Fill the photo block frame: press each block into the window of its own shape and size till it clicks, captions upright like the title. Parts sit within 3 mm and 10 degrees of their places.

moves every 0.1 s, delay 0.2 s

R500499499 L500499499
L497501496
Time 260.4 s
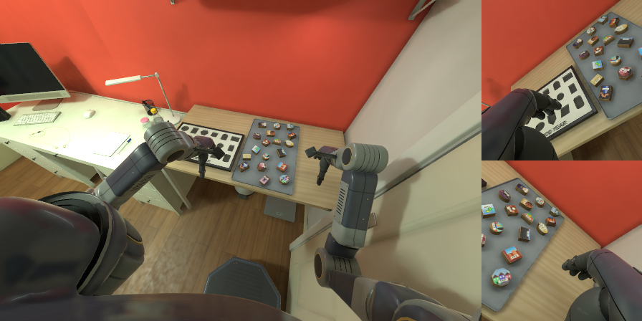C552 R574621337500600500523500597096t515488623i521606624m504606625r487607622l472604602e564626259 L472611337499600500477500403096t515512623i521394624m504394625r487393622l472396602e404602290 E513552

L492503492
L483506484
L472511475
L466513471e490513431
L466512471e495508427
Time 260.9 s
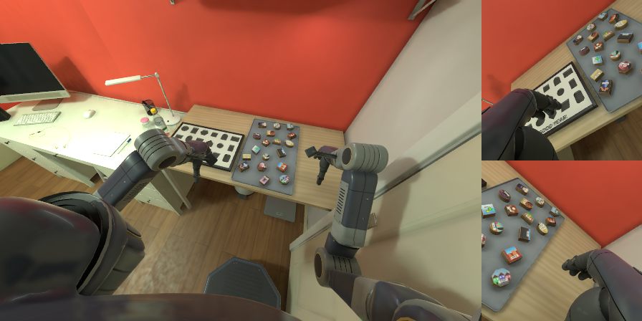C552 R574621337500600500523500597096t515488623i521606624m504606625r487607622l472604602e564626259 L468613334499600500477500403096t515512623i521394624m504394625r487393622l472396602e402605282 E513552

L475509478e500504442
L487505488e501502468
L494502496500500500500e489487486
R501501500 L496501498e464456493
L495501495e457439495
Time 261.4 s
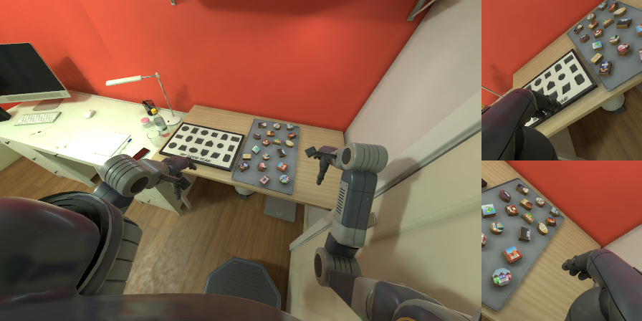C552 R574621338500600500523500597096t515488623i521606624m504606625r487607622l472604602e565626260 L454619322500600500477500403096t515512623i521394624m504394625r487393622l472396602e401609251 E513552

Le475460497
L499500497
hold
hold
L501499499
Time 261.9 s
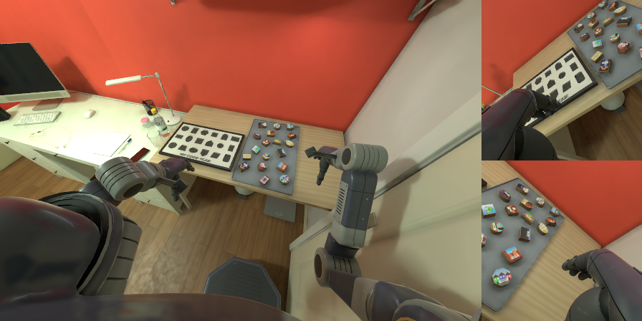C552 R574621337500600500523500597096t515488623i521606624m504606625r487607622l472604602e565626259 L452619321500600500477500403096t515512623i521394624m504394625r487393622l472396602e387590248 E513552

hold
hold
Ri501500500r500487501l500497502
Ri502500500m501500500r500460494l502476507
Ri502500500m502500500r502439468l506444494
Rm502500500r503450451l507439465
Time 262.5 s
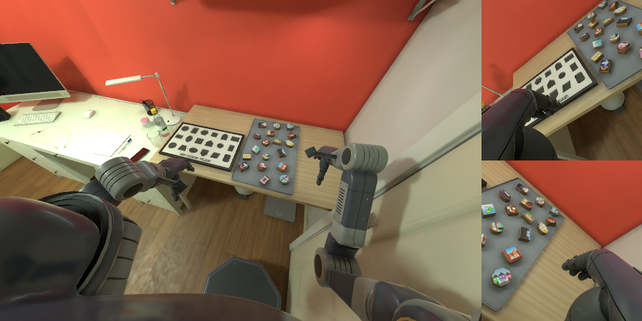C552 R574621337500600500523500597096t515488623i521606624m504606625r487604622l472604603e565626259 L452619321500600500477500403096t515512623i521394624m504394625r487393622l472396602e387590247 E513552

Rr502476453l504463454
Rr501496474l501491465
Rr500500491l500500488
Rl501500498
Rr500500499l501500498 B502502501
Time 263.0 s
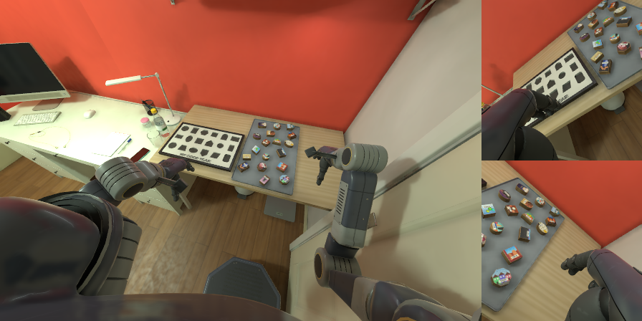C552 R574622337500600500523500597096t515488623i523606624m506606625r490540568l478538565e565626259 L452619321500600500477500403096t515512623i521394624m504394625r487393622l472396602e387590247 E513552

B507508503
B513515505
B519522508
Rl500501499 B525529510
B530535512
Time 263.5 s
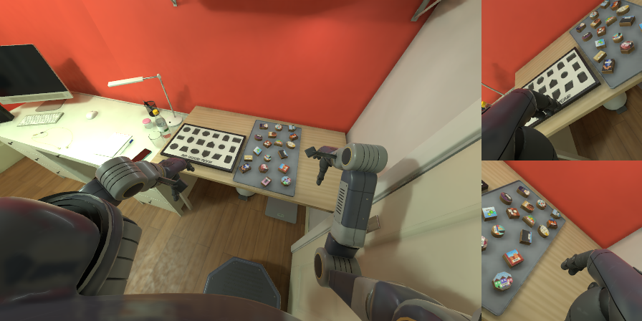C552 R573621338500600500523500597096t515488623i523606624m506606625r490540566l479538561e563626261 L452619321499600501477501403096t515512623i521394624m504394625r487393622l472396602e386590249 E513552

B533540514
B537544516
B540548517
B542550518
B542551518
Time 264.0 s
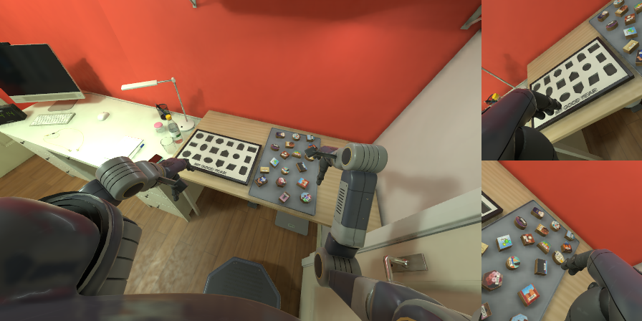C552 R574622338500600500523500597096t515488623i523606624m506606625r490540566l479539560e564626259 L452619321500600500477500403096t515512623i521394624m504394625r487393622l472396602e387590248 E513552

B543551518
B543551518
B541549517
B538546516
L501499497500500500500 B535542515
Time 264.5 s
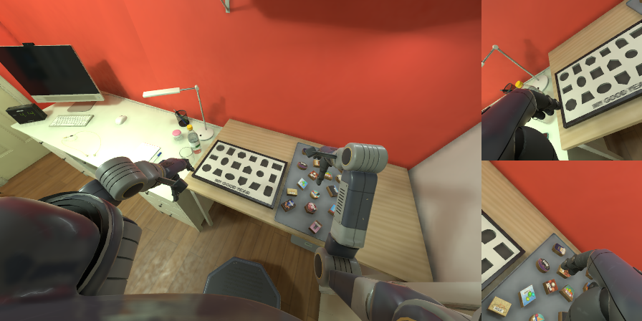C552 R574621337500600500523500597096t515488623i523606624m506606625r490540566l479539560e565626259 L452619321500600500477500403096t515512623i521394624m504394625r487393622l472396602e387590247 E513552

B532537513
B527531511
L502499498 B522526509
B516519507
B510512505
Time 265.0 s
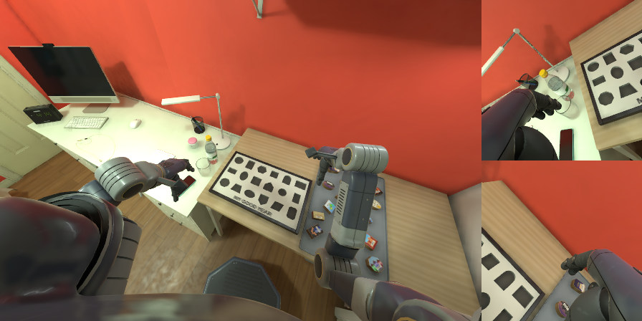C553 R574621337500600500523500597096t515488623i523606624m506606625r490540566l479539560e565626258 L452619320500600500477500403096t515512623i521394624m504394625r487393622l472396602e388590246 E513552

B504505502
hold
hold
hold
hold
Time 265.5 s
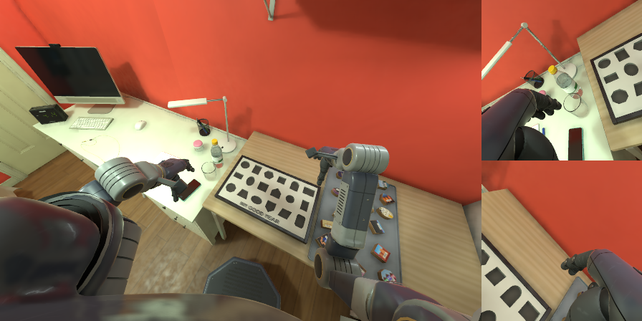C552 R574621337500600500523500597096t515488623i523606624m506606625r490540566l479539560e565626258 L452619320500600500477500403096t515512623i521394624m504394625r487393622l472396602e388590247 E513552

hold
hold
hold
hold
hold
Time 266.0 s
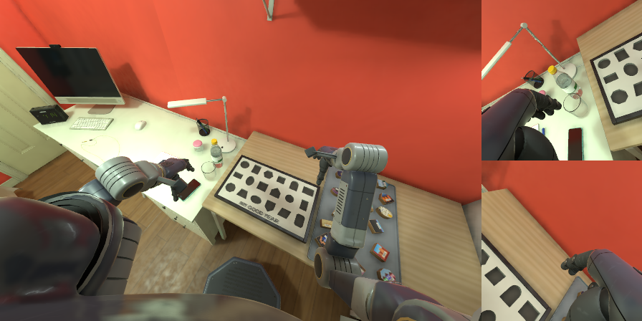C552 R574622337500600500523500597096t515488623i523606624m506606625r490540566l479539560e565626259 L452619321500600500477500403096t515512623i521394624m504394625r487393622l472396602e387590247 E513552

hold
R500504499e500504500 L500504499e500504501
R500511499e500511500 L500511499e500512501
R500518499e500518500 L501518499e500519500
R501524499e499521498 L501524499e501522498
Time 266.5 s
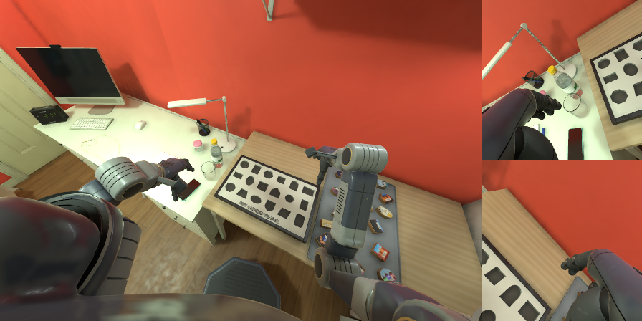C552 R574622337500600500523500597096t515488623i523606624m506606625r490540566l479539560e564626259 L452620321500600500477500403096t515512623i521394624m504394625r487393622l472396602e387590247 E513552

R501525499e499522497 L500524499e501522498
R500522499e500521499 L500521499e500521499
R500519499e500520501 L500519498e500520501
R501519499e500520501 L500520498e500521501
R501518499e501520501 L501519499e500521502
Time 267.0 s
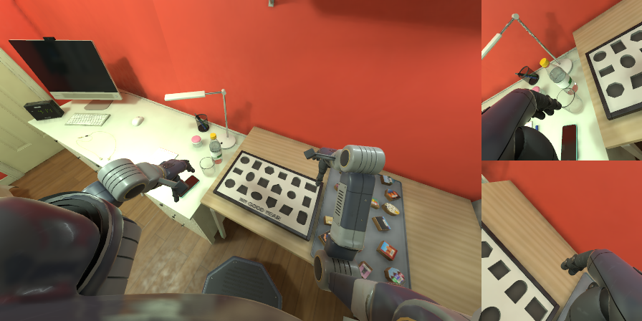C552 R574623337500600500523500597096t515488623i523606624m506606625r490540566l479539560e564626258 L452621321500600500477500403096t515512623i521394624m504394625r487393622l472396602e387591246 E513552

R501514498e502518504 L501514499e498518505
Re501511505 Le498510505
R500500499
hold
hold
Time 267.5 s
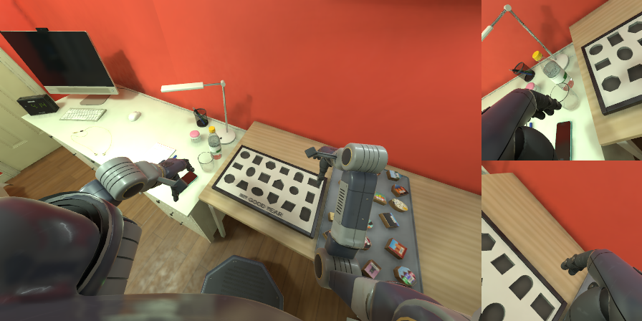C552 R574621337500600500523500597096t515488623i523606624m506606625r490540566l479539560e565626259 L452619321500600500477500403096t515512623i521394624m504394625r487393622l472396602e387590247 E513552

hold
E499500
E484500
E456500
E422499
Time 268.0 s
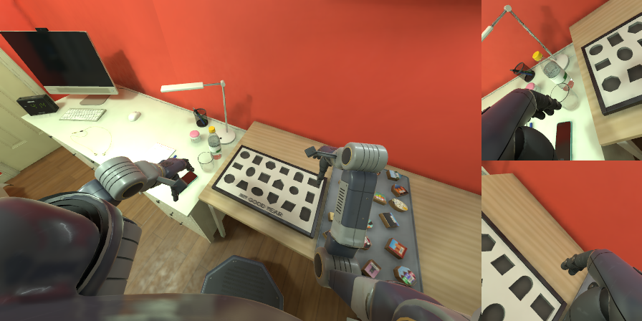C552 R573621338500600500522500598096t515488623i523606624m506606625r490540566l479539560e564626260 L452619320500600500477500403096t515512623i521394624m504394625r487393622l472396602e387590247 E513552

E395499
R501500499 E381499
E384499
E405499
E438499
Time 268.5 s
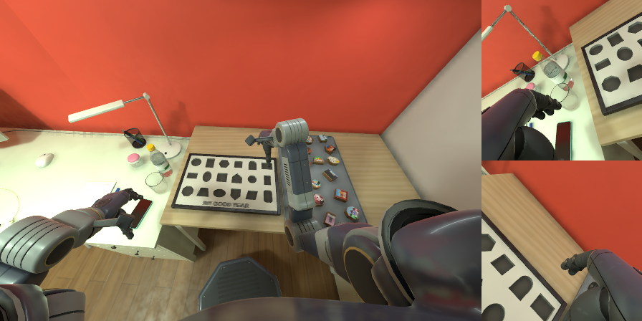C552 R517621359500600500475500597096t515488623i523606624m506606625r490540566l479539560e545626285 L417619287500600500525500403096t515512623i521394624m504394625r487393622l472396602e393590192 E485552

hold
hold
hold
hold
hold
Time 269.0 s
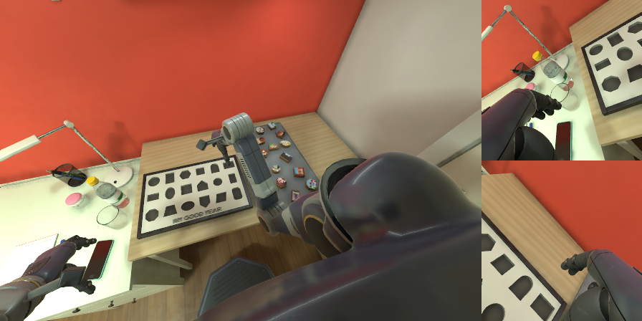C552 R482622358500600500449500586096t515488623i523606624m506606625r490540566l479539560e529626295 L405619262500600500551500414096t515512623i521394624m504394625r487393622l472396602e409590164 E470552

hold
R506503502500502500500t500502501i500496501m500498500
R513507507500505500500t500510501i500486501m500489500
R523514514500510500500t500511501i501486501m500488500
R532520520501514501500t500514501i501489500m500488500
R539525525501517501500t500512500i500489500m500488500
R545527529501520500500t500512500i500496500m500488500
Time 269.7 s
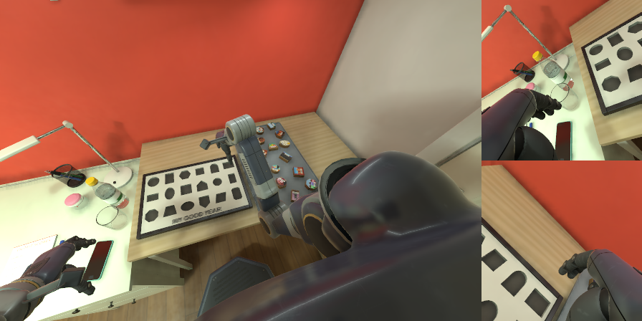C552 R487625362500600500456501590084t515496624i523593626m506597625r490540566l479539560e531627293 L405619262500600500551500414096t515512623i521394624m504394625r487393622l472396602e409590164 E469552

R547529530501521500500t500505500i500496500m500495500
R546530529501521500500t500504500i500497500m500496500
R546529530501521500500t500508500i500495500m500496500l500500499
R545528529502521500500t500502500i500498500m500497500l501500500
R540523526502519499500t500509499i500495499m500495499r500500499l500500499
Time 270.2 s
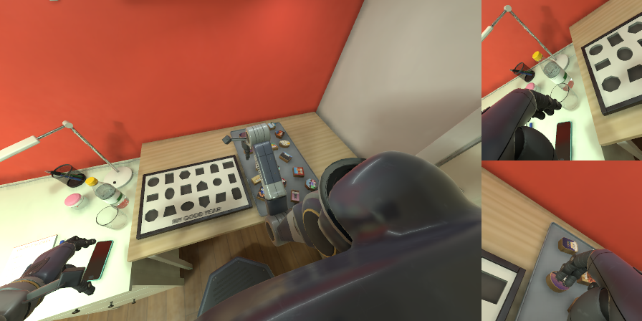C552 R510641377500600501492499600059t515510625i524584626m506584625r490540566l479539560e535629288 L405619262500600500551500414096t515512623i521394624m504394625r487393622l472396602e409590164 E469552

R534518522501515499500t500498500i500501500m500501500r500500501l500500501
R524513515501510500500i500501500m500501500
R513510508501506500500r500500501
R506505504501503500500
Rt500499500
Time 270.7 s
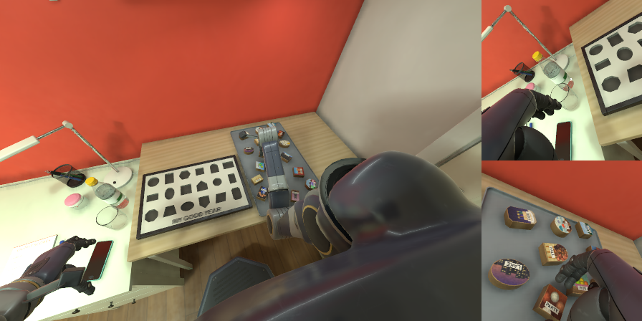C552 R530653391500600502523498597052t515514624i524581625m506581625r490540566l478539560e535628291 L405619262500600500551500414096t515512623i521394624m504394625r487393622l472396602e409590164 E469552

hold
hold
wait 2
R501499498
hold
hold
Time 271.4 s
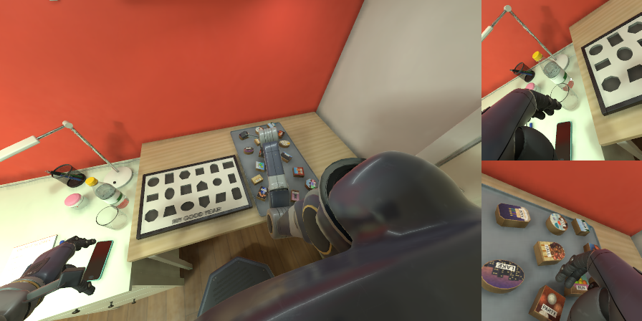C552 R531654392500600503525497597054t515512625i524581625m506581625r490540566l478539560e535628291 L405619262500600500551500414096t515512623i521394624m504394625r487393622l472396602e409590164 E469552

hold
R500511500t500505500i500495500m500495500
R500520500
R501515500t500505500i500495500m500495500
Rt500504500i500495500m500495500
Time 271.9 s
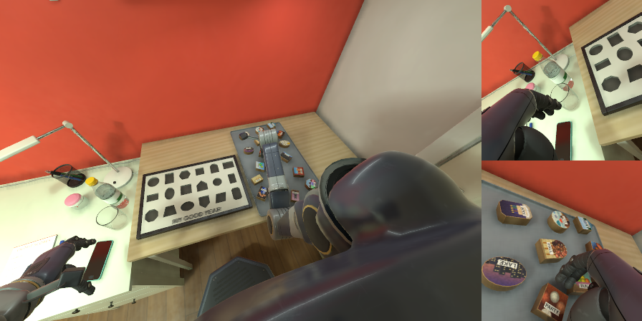C552 R531658392500600502525498597050t515514625i524579625m506579625r490540566l478539560e536628291 L405619262500600500551500414096t515512623i521394624m504394625r487393622l472396602e409590164 E469552

Rt500504500i500495500m500495500
Rt500504500i500495500m500495500
Rt500504500i500495500m500495500
R500498499t500501500i500499500m500499500
R500489499t501517496i499492498m500493497r500500498l501500498
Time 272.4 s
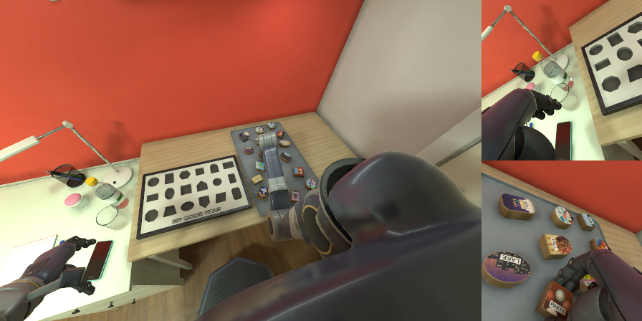C552 R532660392500600503525497597038t515519625i524572626m506572625r490540566l478539560e536629290 L405619262500600500551500414096t515512623i521394624m504394625r487393622l472396602e409590164 E469552

R499479499t503534489i498485495m500486494r500500497
R494477497500499500500t504543482i498479493m499481492r500500497l501500497
R486480494500497500500m499481492r500500497
R473485490500495501500t504542483i497477493m499479492r500500497l501500497
R460490485499492501500r500500497
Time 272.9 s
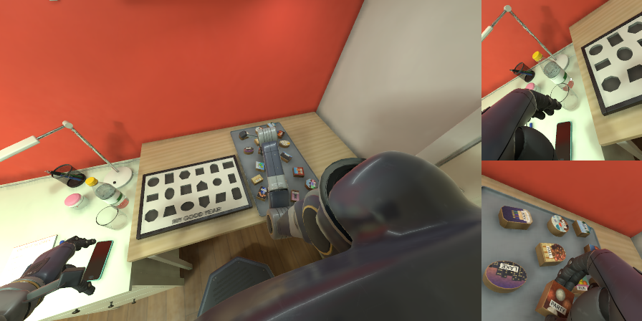C552 R529652391500600503524497597034t515522624i524571625m506571625r490540564l479539557e535628291 L405619262500600500551500414096t515512623i521394624m504394625r487393622l472396602e409590164 E469552

R449495481498490501500r500500497l500500498
R442498479499489502500t505542482r500500497l500500498
R440499478499488502500
R440499477498488501500r500501498l500501498
R440500478498489501500
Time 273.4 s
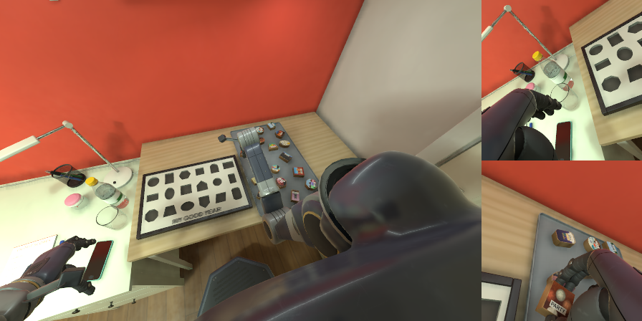C552 R503648381498600501507499600033t515522624i523571625m505570625r490540559l479540554e533628289 L405619262500600500551500414096t515512623i521394624m504394625r487393622l472396602e409590164 E469552

R441500478499489502500
R441500478498488502500r500501499l500501499
R441501478498488502500
R448504480499490502500
R457506484499491501500r499501499l500501499
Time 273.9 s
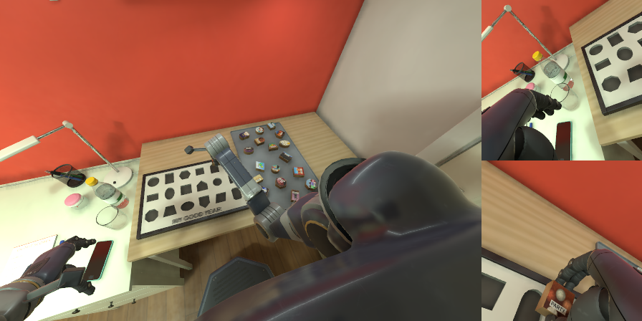C552 R469649369496600497485502599033t515522624i523571625m505571625r490541557l478541552e527627292 L405619262500600500551500414096t515512623i521394624m504394625r487393622l472396602e409590164 E469552

R470507489499494501500
R484507493500497501500
R494504497500498501500
hold
hold
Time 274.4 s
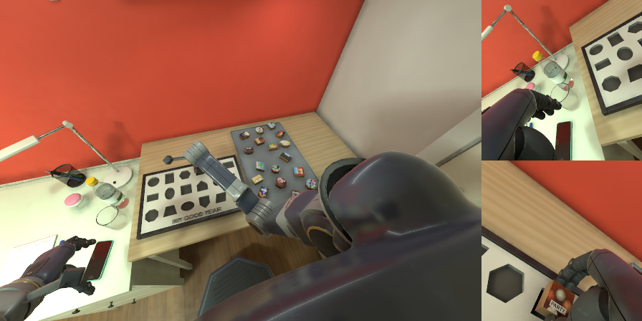C552 R451652362496600495473503596033t515522624i523571625m505571625r490542556l478542551e521624294 L405619262500600500551500414096t515512623i521394624m504394625r487393622l472396602e409590164 E469552

R502500500
hold
R502500500
hold
R502500500
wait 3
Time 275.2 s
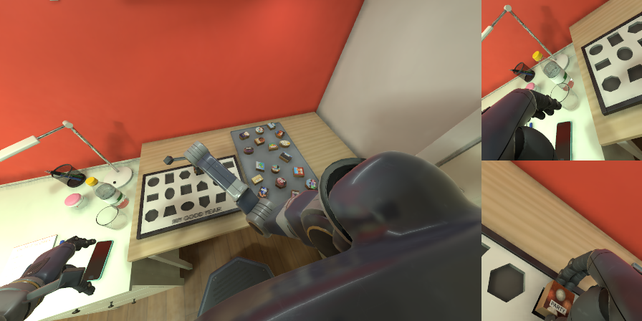C552 R451653362495600495472504596033t515522624i523571625m505571625r490542556l478542551e521625294 L405619262500600500551500414096t515512623i521394624m504394625r487393622l472396602e409590164 E469552

R502504499499499501500t502535487i499481495m500483494r500501499
R502509499499499502500t501529491i499485496m500486495
R502509499499499501500t501525493i499487497m500488496
R502506500t501522494i499488497m500489496
R502503502t501520495i499489498m500490497
R502501502501500500500t501519496i499490498
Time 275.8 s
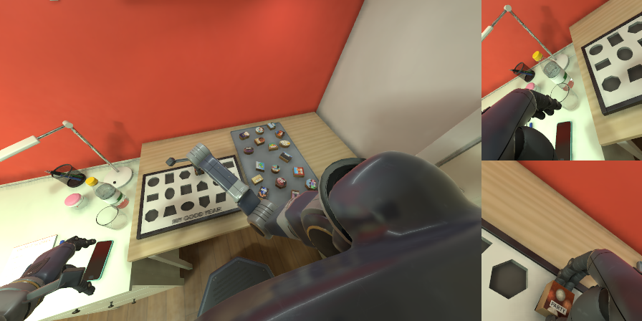C552 R451656362494600493471505596034t514522624i524571625m506571625r490543556l478542551e522625293 L405619262500600500551500414096t515512623i521394624m504394625r487393622l472396602e409590164 E469552

R502501502503500499500t501518496i499491498m500491498
R502501501504500498500t501517496m500492498
R501502499504500498500i499492498
R501503498504500498500t500517496
R501502498503500499500t500516497m500493498
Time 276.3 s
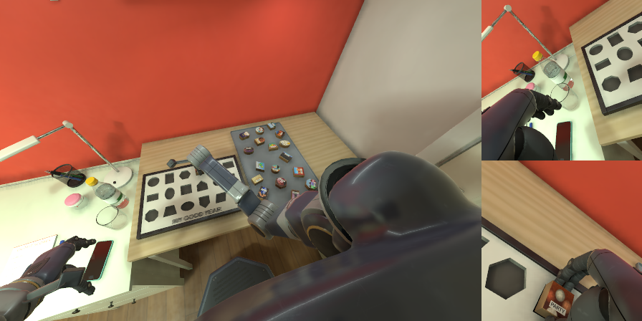C552 R452657363496600497471502596035t515521625i524570625m506571625r490543556l478542551e522625293 L405619262500600500551500414096t515512623i521394624m504394625r487393622l472396602e409590164 E469552

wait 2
Rt500512498i500494499m500495498
R502501500t500504500i500498500m500498500
Rt500499500i500501500m500501500
R502500500500500499500t500498500i499502500m500502500
R501492499t500497500i500503500m500503500
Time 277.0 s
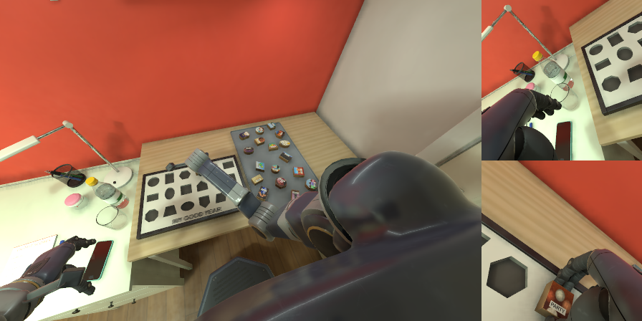C552 R451658363497600501471498596036t515520625i524571626m507571625r490543556l478542551e523626292 L405619262500600500551500414096t515512623i521394624m504394625r487393622l472396602e409590164 E469552

R501485498t499496500i500504500m500504500
R502484494497500499500i500504500m500504500r500498504l501498503
R504489488493500497500t500499500r500499503l500499503
R504494485491500497500r500498507l500499504
R504499485491500497500r500499504l500499502
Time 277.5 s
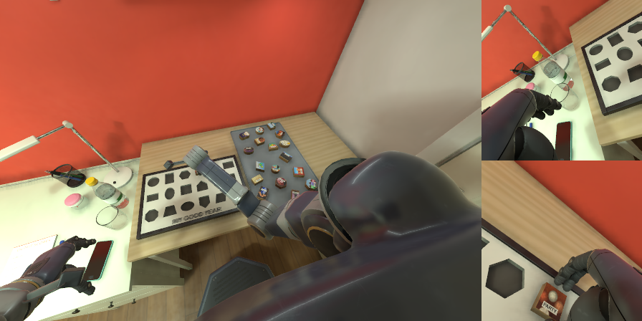C552 R452653362499600499471501596045t515516625i524576626m507576626r490542556l478542551e521625293 L405619262500600500551500414096t515512623i521394624m504394625r487393622l472396602e409590164 E469552

R503504490494500497500l501497504
R501508497r500500502l501498503
R501513500r500500502
R502517499r500500502l500500502
R503517498r500500502
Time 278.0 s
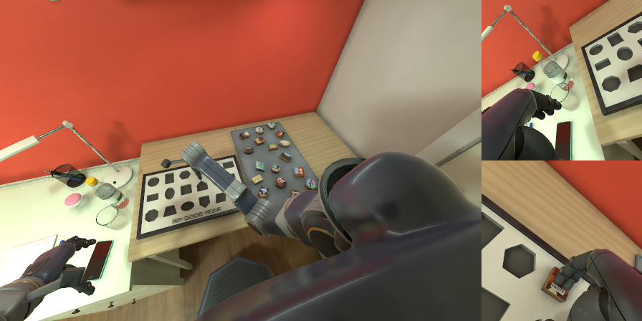C552 R453654356504599487472513595045t515516625i523576625m507577625r490540563l479538557e519624294 L405619262500600500551500414096t515512623i521394624m504394625r487393622l472396602e409590164 E469552

Ri501505501m500504501r500500502
Rm500505501l500501501
Ri501506501
R503513497t500497500i502511502m500510502
R503501497496499498500t500496500i502513502m500512502
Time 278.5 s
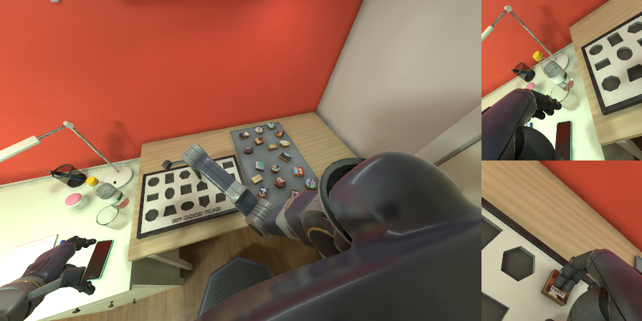C552 R452655357502599490471510595042t515516625i523573624m506574624r490540566l478538559e520625294 L405619262500600500551500414096t515512623i521394624m504394625r487393622l472396602e408590165 E469552

R503490498i502514501m500513502
R507487504498501499500i501512500m500509501
R514488509500502500500i500500499m500499500
R527491516502503501500i499495500m500495499
R539494524503504501500i499494500m500494499
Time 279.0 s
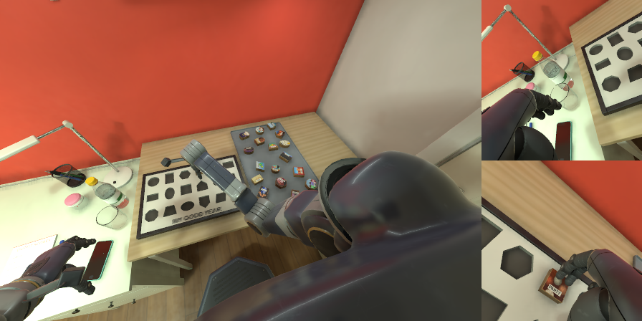C552 R454651356504599487472514595059t515513625i525587626m506587626r490540566l478539560e520624294 L405619262500600500551500414096t515512623i521394624m504394625r487393622l472396602e409590164 E469552

R548497530503505501500
R553498535504505501500
R554499537505506501500i500499500
R555500536505506501500
R555501535504506500500
